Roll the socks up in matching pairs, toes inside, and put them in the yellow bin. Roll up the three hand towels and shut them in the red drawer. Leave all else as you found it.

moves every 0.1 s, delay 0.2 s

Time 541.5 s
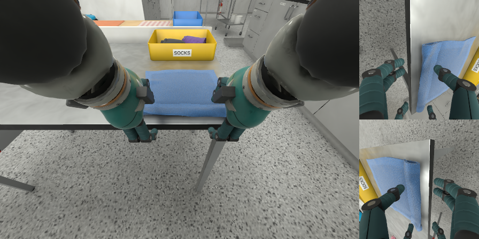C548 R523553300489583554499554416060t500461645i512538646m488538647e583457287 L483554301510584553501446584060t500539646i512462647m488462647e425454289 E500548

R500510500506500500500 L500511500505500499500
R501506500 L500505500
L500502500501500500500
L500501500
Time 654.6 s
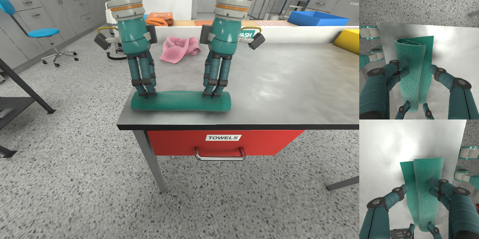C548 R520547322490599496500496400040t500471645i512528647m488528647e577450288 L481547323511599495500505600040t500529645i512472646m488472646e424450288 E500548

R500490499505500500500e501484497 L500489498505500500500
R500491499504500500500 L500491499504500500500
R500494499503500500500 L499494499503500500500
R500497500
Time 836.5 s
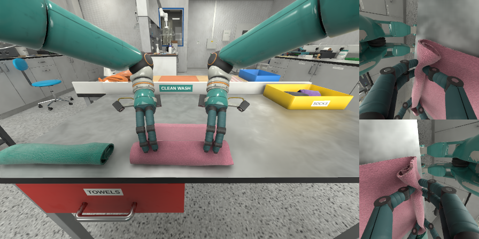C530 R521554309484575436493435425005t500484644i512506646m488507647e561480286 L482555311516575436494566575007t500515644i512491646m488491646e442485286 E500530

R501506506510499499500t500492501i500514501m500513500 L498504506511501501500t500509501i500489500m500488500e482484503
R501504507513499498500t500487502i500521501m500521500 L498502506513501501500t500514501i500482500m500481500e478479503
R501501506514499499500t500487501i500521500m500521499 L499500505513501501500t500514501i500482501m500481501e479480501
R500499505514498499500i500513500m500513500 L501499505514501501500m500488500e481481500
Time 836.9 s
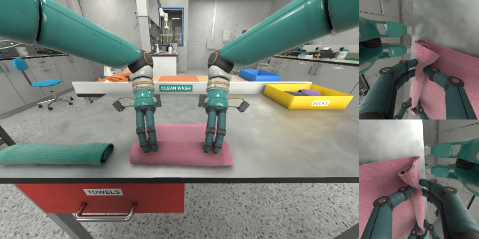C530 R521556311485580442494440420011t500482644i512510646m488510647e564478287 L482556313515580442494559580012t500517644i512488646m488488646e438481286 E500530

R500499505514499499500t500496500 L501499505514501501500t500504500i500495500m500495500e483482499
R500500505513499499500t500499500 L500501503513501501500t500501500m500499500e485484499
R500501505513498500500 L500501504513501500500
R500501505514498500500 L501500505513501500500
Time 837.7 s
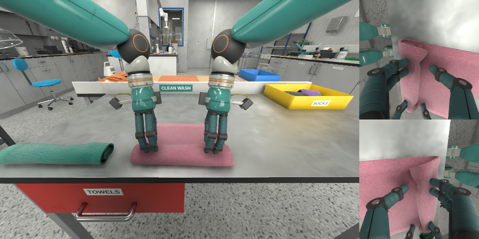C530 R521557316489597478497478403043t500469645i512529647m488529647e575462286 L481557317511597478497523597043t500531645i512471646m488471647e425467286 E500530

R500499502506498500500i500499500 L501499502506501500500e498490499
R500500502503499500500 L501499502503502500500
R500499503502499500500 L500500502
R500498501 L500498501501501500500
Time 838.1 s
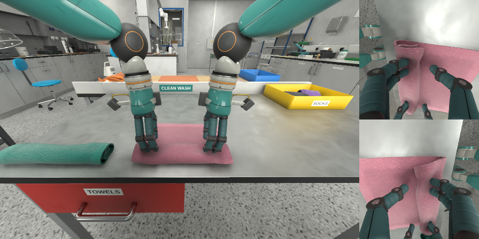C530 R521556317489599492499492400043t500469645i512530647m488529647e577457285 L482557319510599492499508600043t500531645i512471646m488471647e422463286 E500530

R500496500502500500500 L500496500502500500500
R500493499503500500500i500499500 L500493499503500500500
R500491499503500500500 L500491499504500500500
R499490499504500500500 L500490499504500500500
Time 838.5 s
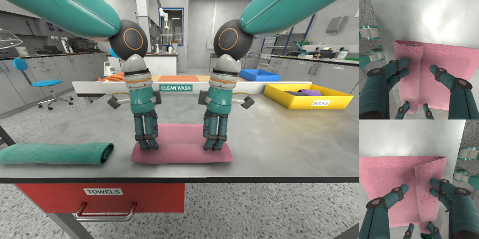C530 R521555318489599495500495400043t500469645i512529647m488529647e577456285 L482556319510599494500506600043t500531645i512471646m488471647e422461285 E500530

R500490499504500500500 L500490498504500500500
R500490499504500500500 L500490499504500500500
R500490499504500500500 L500491499503500500500
R500493499503500500500 L500493499503500500500
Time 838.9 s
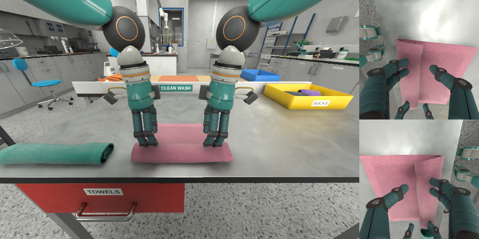C530 R521551318489599500500500400042t500469645i512529647m488529647e578451284 L482552319510599500500500600043t500531645i512471646m488471647e420457284 E500530

R500495500502500500500 L500494499
L499497500501500500500
R500499500 L500499500
hold
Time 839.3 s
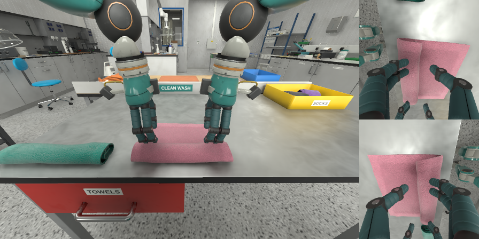C530 R521548317489599505500505400042t500469645i512529647m488529647e579448283 L482548319510599505500495600043t500531645i512471646m488471647e419454284 E500530

hold
hold
R500499496502500500500t500496500i500505500m500504500e497492498 L500499496502500500500t500504500i500495500m500495500
R500498491504500500500t500488500i500513500m500513500 L500499490504500500500t500513500i500487500m500487500
R500497486506500499500t500482500i500519500m500519500 L501497485506500500500t500518500i500481500m500482500e499486497
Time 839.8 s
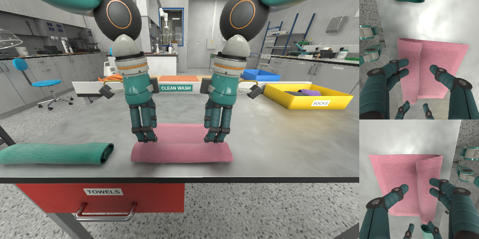C530 R521548317489599505500505400042t500469645i512529647m488529647e580447283 L482548319510599505500495600043t500531645i512471646m488471647e419453283 E500530

R502499482507500499500 L501499482506500500500i500485500m500485500e500485497
R501498482508500500500 L500498482507500500500e499487497
R500498483508500500500 L500498482507500500500
R500502483506500500500 L500502482506500500500
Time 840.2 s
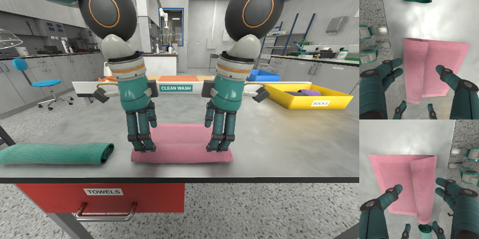C530 R521547312490599513500513401073t500454646i512544647m488545647e578441281 L482547313511599513500487599073t500546646i512455647m488456647e418448282 E500530

R500502484505500500500 L501503484505500500500
R500507485504500500500 L500507485504500500500
R500512486503500500500 L500512486503500500500
R500516489503500500500 L500516490503500501500
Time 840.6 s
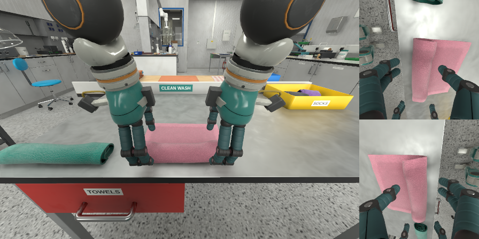C530 R521547304490597523500523403080t500451645i512548647m488548647e577436280 L482547306511597522500478597079t500549645i512452647m488452647e418446281 E500530

R500517493505500500500 L500517494505500501500
R500518496510500500500 L499518496510500500500
R500518499513500500500 L499518498513500500500
R499518500513500501500 L500518499513500500500
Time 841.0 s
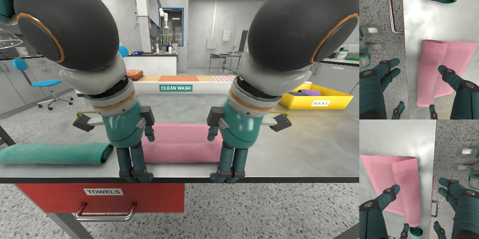C530 R521553299490595528500528404080t500451645i512548647m488548647e577442282 L482554302510595528500472596079t500549645i512452647m488452647e419450283 E500530

R499517500511500501500 L501517500510500500500
R500514499508500500500 L501515500507500500500
R500510500505500500500 L500510500505500500500
R500506500 L500505500
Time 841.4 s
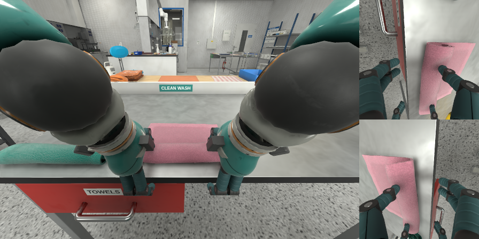C530 R521561299489589544500545411080t500451645i512548647m488548647e577455285 L482561301510589544501455590079t500549645i512452647m488452647e420461285 E500530

L500502500
hold
Rt500502500
R500501499500500500500t500507500i500496500m500496500 L500501499t500494500i500504500m500504500
R500501495503500500500t500514500i500488500m500488500 L499502495503500500500t500486500i500512500m500512500
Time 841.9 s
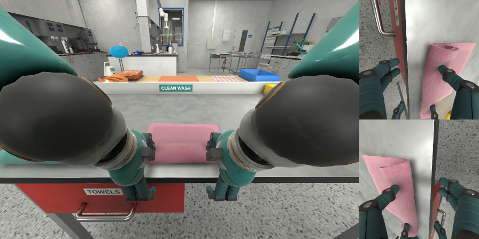C530 R521564300489587549500549413081t500450645i512548647m488548647e577459285 L482564301510587548500451587080t500549645i512452647m488452647e420465285 E500530

R500502491505500500500t500513500 L500502491506500500500t500487500i500512500
R500502489506500500500i500488500m500488500 L500502489507500500500t500490500i500512500m500512500
R501502489507500500500t500499500i500488500m500488500 L500501489506500500500t500501500i500512500m500512500
R500502489507500500500t500497500i500488500m500488500 L499502489506500500500t500503500i500512500m500512500
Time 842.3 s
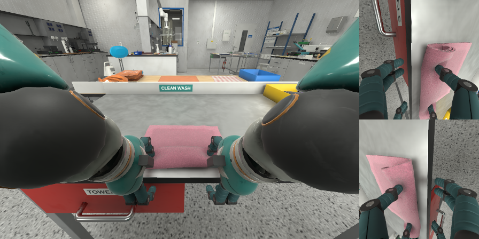C530 R521564297489584553500553416063t500458645i512538647m488538647e577462286 L482564299510584554500446584062t500541646i512462647m488462647e420468285 E500530

R500501490506501500500i500488500m500488500 L499501491506500500500i500512500m500512500
R500500491505501500500i500488500m500487500 L500501492506499500500i500512500m500512500
R500500493506500500500i500488500m500487500 L500500492506499500500i500512500m500512500
R500500494506500500500i500488500m500488500 L500500493505500500500i500512500m500512500
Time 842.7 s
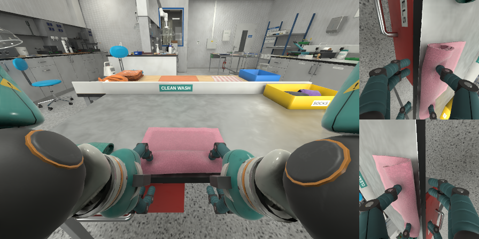C530 R521564293489579560500561421054t500455645i512526647m488527647e575468286 L482564295511579560501439580053t500544646i512474647m488474647e422473285 E500530

R500500494505500500500t500506500i500498499m500499499 L500500495505500500500t500494500i500501499m500502499
R500499496505500500500t500504500i500497500m500496500 L500499496505500500500t500497500i500503500m500503500
R500499497504500500500t500511500i500497500m500497500 L500499497504500500500t500489500i500503500m500503500
R499499498504500500500t500512500 L500499498504500500500t500488500
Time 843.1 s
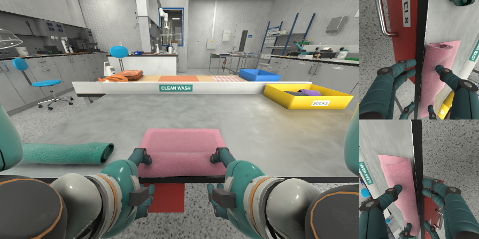C530 R521564291489573567500568426040t500457646i512515647m488515647e572473286 L482564292510573567500432574039t500542646i512485646m488485647e424478285 E500530

R499499499504500500500t500512500 L500499499504500500500t500488500
R500499500504500500500t500512500 L500499500504500500500t500488500
R500499501504500500500t500512500 L500499501504500500500t500487500
R500499501503500500500t500512500 L500499501503500500500t500487500
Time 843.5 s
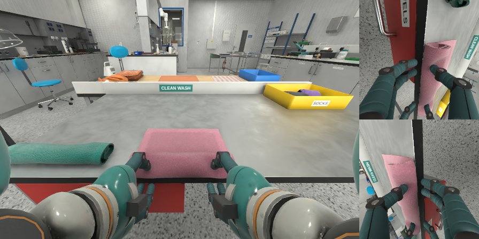C530 R521563290489570571500571430027t500468646i512512647m488512647e571476286 L482564292511570571500429570026t500531646i512488647m488488647e426480285 E500530

R500499501503500500500t500513500 L500499502503500500500t500487500
R501499501503500500500t500502499i500497499m500496499 L500499502503500500500t500497498i500505499m500505499
R501498501t500504498i500492498m500492498 L500499501t500494497i500509498m500509498
R500498502501500500500t500505497i500490497m500490497 L500499501501500500500t500493496i500511497m500511497e504498501
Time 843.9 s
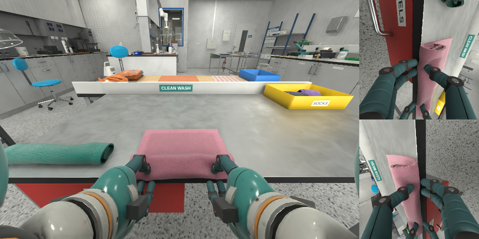C530 R521563291489566575500575434013t500481646i512511647m488511647e570477286 L482563292511566575500425566014t500519647i512488647m488489647e427482285 E500530

R500497502 L500498502
R500498502 L500498502
R500497502i500496499 L500497501
R500497501 L500497501
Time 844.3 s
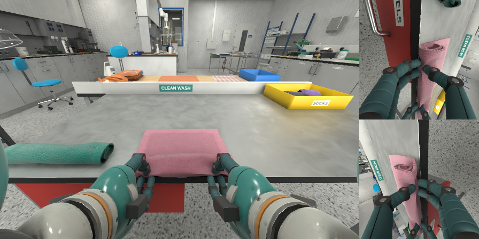C530 R521562291489564576500576436002t500485644i512504645m488504645e569477286 L482562293511564576500424564003t500516644i512496645m488496645e428481285 E500530

R500498501m500497499 L500498502
R500499500t500504499 L500499501
hold
hold
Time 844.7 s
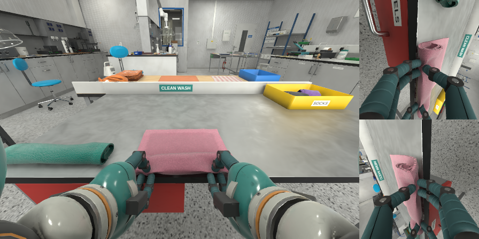C530 R521561292489564576500576436002t500485644i512504645m488503645e570476286 L482561293511564576500424564002t500515644i512496645m488497645e427480286 E500530

R500500500i500496499m500496499
hold
Rt500503499i500497499m500497499 L500500500
hold
Rt500502500i500498500m500499500
Rt500501500i500499500
Rt500501500 Li500504499
R500499500501500500500t500500499m500500501 L500500500501500500500i500503499
R500499499504500500500t500495501i500507501m500508502 L500499499504500500500t500502500i500495501m500494501
R500498498506500500500t500486501i500521502m500522502 L500498498506500500500t500513501i500479502m500479502
R500497498506500500500t500480500i500529500m500528500 L500497498505500500500t500521501i500474501m500474501
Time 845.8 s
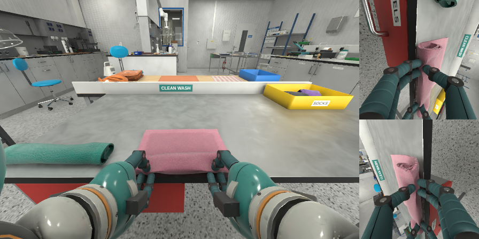C530 R521560292489564576500577436002t500484645i512504646m488503646e570476286 L482561293511564576500423564001t500515644i512497646m488497645e427480286 E500530

R500497498504500500500t500483500i500526499m500525499 L500497499504500500500t500519501i500473500m500473501
R500497499502500500500m500517499 L500497500m500482500
R500496501 L500496501
R500496502 L500496502
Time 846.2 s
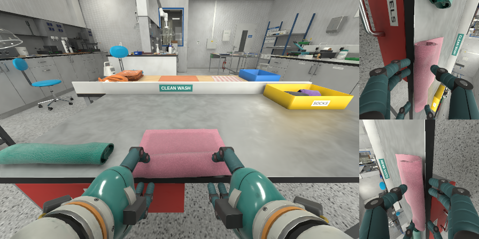C530 R521559291489557581500582442048t500465645i512531647m488530647e568479286 L482559293511558581500418558046t500534645i512471647m488471647e429483285 E500530

R500497503 L500497502i500498500
R500498503498500500500e500490501 L500498503498500501500
R500498503495500500500e503486501 L500498503495500500500
R500498504492500500500 L500498503492500500500
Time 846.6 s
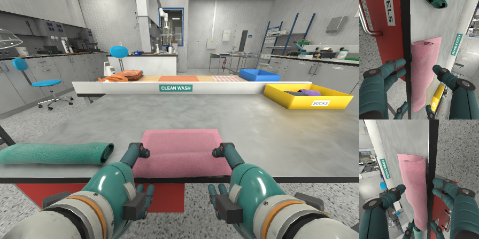C530 R521558292489558581500582442056t500463646i512536646m488536647e568478286 L482558294511558581500419558055t500537645i512465646m488465647e429482286 E500530

R500499505490500500500 L500499503491500500500
R500499505490500500500 L500499504491500500500
R500500505491500500500 L500500503490500500500
R500501505492500500500 L500500502491500500500
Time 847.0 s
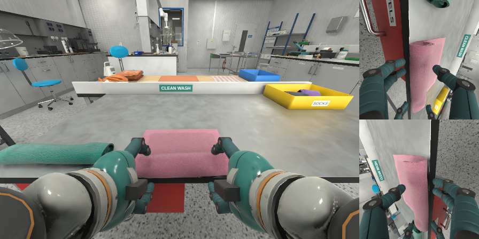C530 R521557294489567574500574433056t500463646i512536646m488536647e571471287 L482557295510567574500426567056t500537645i512464646m488464647e426476286 E500530

R500502505493500500500 L500501501493500500500
R500504503494500500500 L500504501495500500500
R500505501496500500500 L500506501496500500500
R500506501498500500500 L500507501
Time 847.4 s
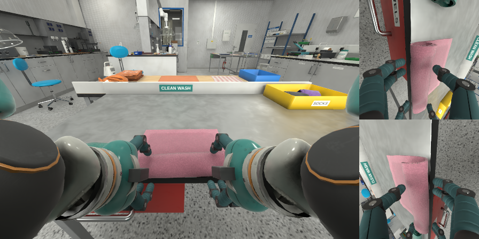C530 R521558295490575565500566425056t500463646i512536646m488536647e575465286 L482558295510575565500434575056t500537645i512464646m488464647e423471285 E500530

R500507501498500500500 L500507502499500500500
R500508500 L500507501
R500507500 L500507500
R500508500 L500508499
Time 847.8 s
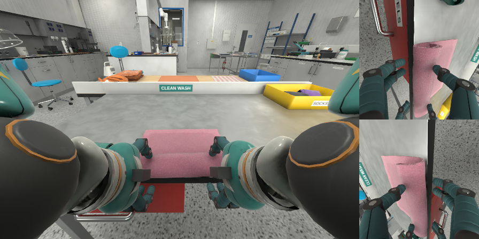C530 R521561296490577563500563422056t500463646i512536646m488536647e575465286 L482561296510577563500437577056t500537645i512464646m488464647e422471285 E500530

R500507500 L500507500
R500505500 L500504500
Rt500501500
hold
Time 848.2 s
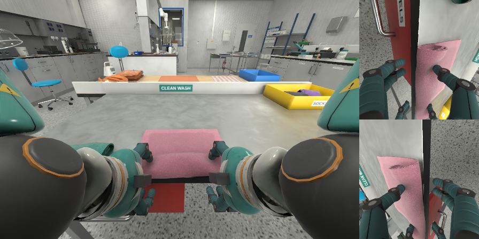C530 R521564295490577563500563422057t500462646i512536646m488536647e575468286 L482564296510577563500437577056t500537645i512464646m488464647e422474285 E500530

R500500500
Rt500505500i500496500m500496500 Lt500496500i500504500m500504500
R500500497501500500500t500512500i500488500m500488500 L500500497t500488500i500512500m500512500
R500499493503500500500t500512500m500488500 L500499494502500500500m500512500
R500499491503500500500t500512500i500488500m500488500 L500499494503500500500t500488500i500512500m500512500
R500499492503500500500t500513500i500488500m500487500 L500500494504500500500t500494500i500512500m500512500
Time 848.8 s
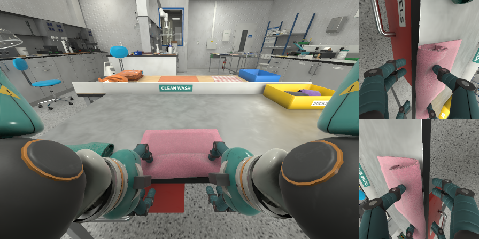C530 R521564295490577563500563422054t500463646i512534646m488535647e575469286 L482564296510577563500437577054t500537645i512466647m488466647e423474285 E500530

R500500493504500500500t500513499i500489500m500487499 L500500495504500500500t500501500i500512500m500512500
R500500494504500500500t500511499i500490500m500494499 L500500496504500500500t500497499i500501499m500501499
R500500496504500500500t500499499i500495500m500494500 L499500497504500500500t500491498i500501499m500502499
R500501497505500500500t500503499i500499500m500499500 L499500498505500500500t500486497i500502498m500503498
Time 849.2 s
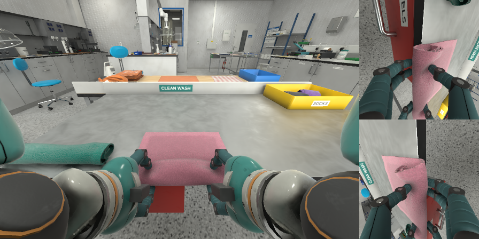C530 R521563292489573567500568426024t500477646i512518647m488518647e573472286 L482563293510573567500432573029t500529646i512482647m488482647e424477285 E500530

R500501498506500500500t500508498i500497499m500496499 L500500499506500500500
R500500500507500500500t500513497i500495498m500495498 L500500500506500500500
R501499500505500499500m500495498 L500499501505500500500t500494498i500503499
R501498501503500499500t500510497i500495498m500495499 L500499501503500500500i500503500m500502500
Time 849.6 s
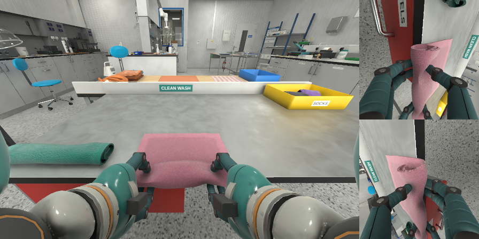C530 R521563291489568573500573432020t500478646i512515647m488514647e571476286 L482563292511568573500427568019t500521645i512484645m488485645e426481285 E500530

R500498502501500500500 L500498502t500495499
R500498502i500496499m500496499 L500498502t500495499
R500497502m500496499 L500497502i500502500m500502499
R500497502i500495499 L500497502t500495499i500502500m500503499
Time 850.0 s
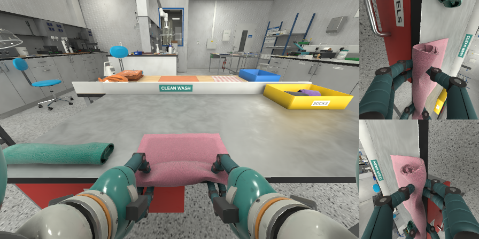C530 R521562291489564576500577436011t500484645i512512646m488511646e570478286 L482562293511564576500423564015t500519644i512486645m488487645e427482285 E500530

R500497502t500507498 L500497502
Rt500507497m500496498 Li500503500
Lt500495499i500503499m500503500
R500500500t500508497m500495498
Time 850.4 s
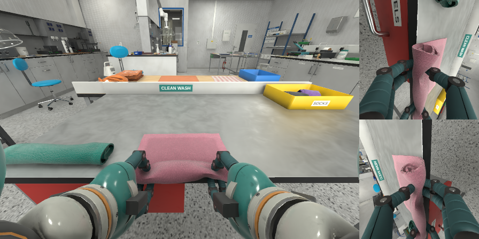C530 R521561292489564576500577436010t500484645i512512646m488511646e570476286 L482561293511564576500424564013t500517644i512486645m488487645e426481285 E500530

L500499500i500503499m500504500
Lt500495498i500504499m500504499
Lt500494498
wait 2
R501497501496500500500 L500498501496500500500
R500494502492500500500 L500495502492500500500m500504499e495481501
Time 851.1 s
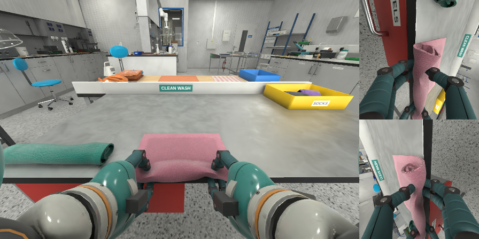C530 R521560292489564576500577436010t500485645i512512646m488511646e570476286 L482560293511564576500424564011t500516645i512488645m488489645e426480285 E500530

R500491504488500500500 L500492503488500500500i500504499
R500492504484500500500e513464498 L500491503484500500500
R500492505482500500500 L500491504482500500500
R500493505482500500500 L500492505482500500500
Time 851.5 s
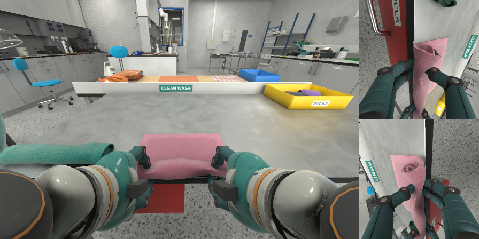C530 R521559292489570571500571430009t500485645i512512646m488511646e574469286 L482559294511570571500429570011t500516645i512488646m488489646e424473285 E500530

R500493506482500500500 L500493505482500500500t500494498
R501494506481500499500t500506498 L500494506482500500500
R501495507482500500500 L500495506482500500500i500504499
R501497507482500500500 L500496507482500500500
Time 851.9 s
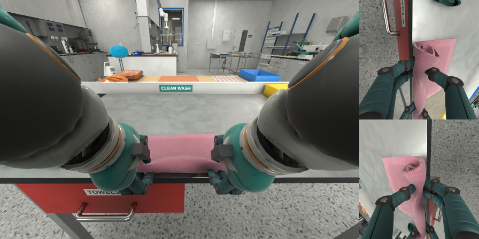C530 R521556294490586550500551414009t500486645i512513647m488511646e579454284 L482556295510586550500450586010t500516645i512488646m488489646e418460284 E500530

R501498506481500500500 L500497507482500500500
R500497506481500500500 L499497507482500500500
R500497507482501500500 L499497507482499500500m500505498
R500498507482501500500 L500498508482499499500
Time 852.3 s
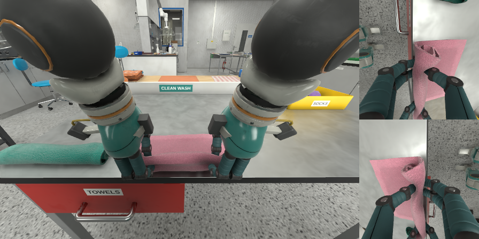C530 R521554296490597522500522402009t500486645i512513647m488512646e578443282 L482554298510597522500478597010t500515644i512488646m488489646e418451283 E500530

R501499506481501500500e507516503 L501499507482499499500
R501500506481501500500m500494498e507522504 L501499507482499500500
R500499506481501501500e505525505 L500499507482499500500
R500500506481501501500 L500500508482499499500
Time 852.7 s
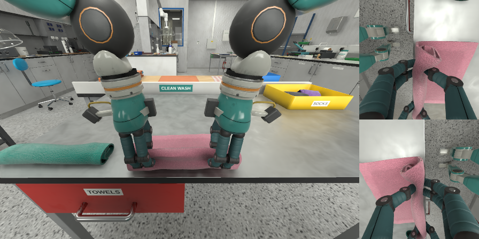C530 R521553300490599496498496400009t500486644i512513647m488512646e578445282 L482553301511599496498504600009t500515644i512488646m488489646e418453283 E500530

R500501507482501501500i500493497 L500500509482498499500
R500501508482502501500 L500500509482498499500e516522505
R501502508482502501500 L500502509482499499500e520523505
R501503509482502501500 L500504510483499499500
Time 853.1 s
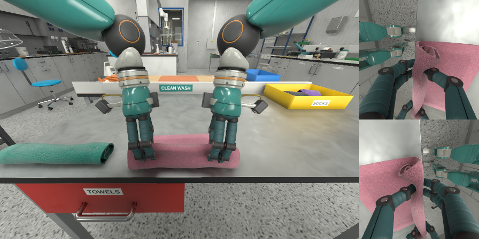C530 R521552302488595470496469405009t500487644i512513647m488512647e579456284 L482553304512595470496531595009t500514644i512488646m488489646e421462285 E500530

R500505510483502501500 L499506511483498499500
R500504511485502501500 L499504512485498499500
R500504510488502501500 L499505510488498500500i500505498
R501504507491501500500 L500504508492498500500
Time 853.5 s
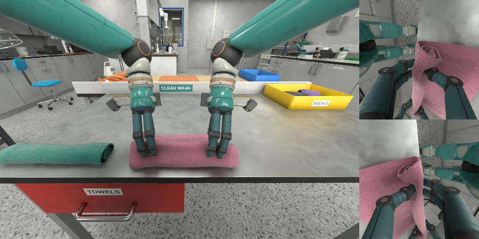C530 R521553306486583446495445417008t500487644i512513647m488512647e571470287 L482554308514583446495555583009t500514644i512488646m488488646e431474287 E500530

R501503503 L500502504496499500500
R500501501499500500500
hold
hold
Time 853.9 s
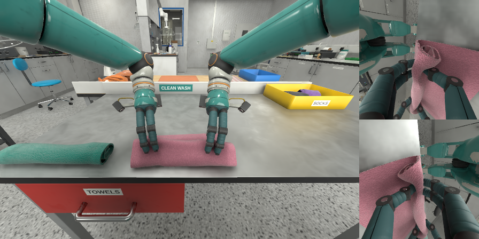C530 R521555309484575436494434425008t500487644i512513647m488512647e562480286 L482555310516575436494566575009t500514644i512488646m488488646e441483286 E500530

R501502503506500499500i500494498 L499502504506501501500i500504498m500505498
R502502506511499499500t500499500i500500499m500500499 L499502507511501501500t500501500i500499499m500499499
R502500506513499499500t500489501i500510500m500511500 L499500506513501501500t500511501i500489500m500489500
R501500505514499499500t500483501i500517500m500518500 L499500504513501501500t500517502i500482501m500482501e481478501
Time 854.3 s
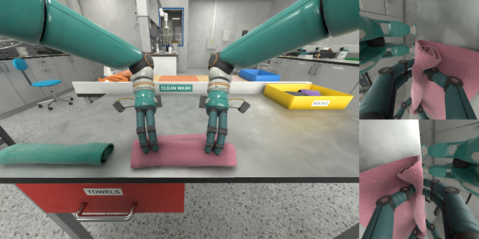C530 R521555310484577438494437423009t500487644i512513647m488512647e563479286 L482556311515577438494563577009t500514644i512488646m488488646e440482286 E500530

R500500505514498499500t500483501i500517500m500518500 L499499504513501501500t500517501i500482501m500482500e483477500
R500500505513498499500t500489500m500512500 L500500503513501501500t500510500i500489500m500488500
R500500504513499499500t500496500i500505500m500505500 L500501503513501500500t500504500i500495500m500495500
R500500504513499499500 L501500504514502500500m500499500
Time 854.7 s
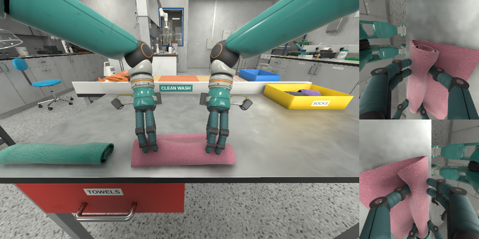C530 R522555312486587453494452413031t500475646i512523647m488523647e571470287 L482556314513587452494549587032t500526645i512477646m488477647e432473287 E500530

R499500504514499499500 L500500504514502501500
R499501503514499500500 L500500503513501501500
R500499504513498500500 L500500503513501500500e493482498
R500498504512498500500 L501498503512501500500
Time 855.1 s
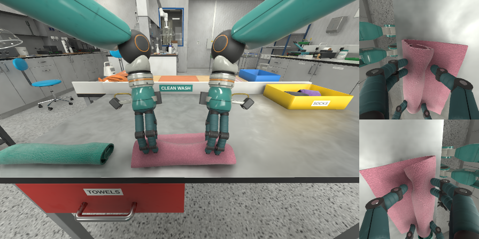C530 R521556314489596473496473404046t500468646i512531647m488531647e575463286 L482556316511596473497527596046t500532646i512469647m488469647e426466286 E500530

R500498503510499500500 L500497502509501500500
R499499501507499500500 L500499501507502500500
R499499501 L501500501
R500499502501498500500 L501499502501501500500
